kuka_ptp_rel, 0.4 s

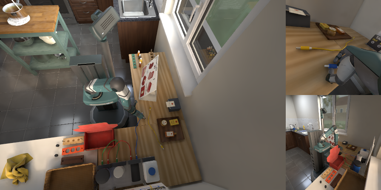R joints -61 44 134 -39 33, 253 413 756, -21 29 -93, 81 58 0, 13, tips 17 27 106, 17 67 108, 7 44 74. Torso joints 596. Base. Camera 640 282 2037, -43 12 -89, 15 99 6

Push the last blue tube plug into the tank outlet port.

PTP_REL {A1 0.20, A2 0.84, A3 -3.52, A4 2.71, A5 -0.15}
GRIP(13.4)
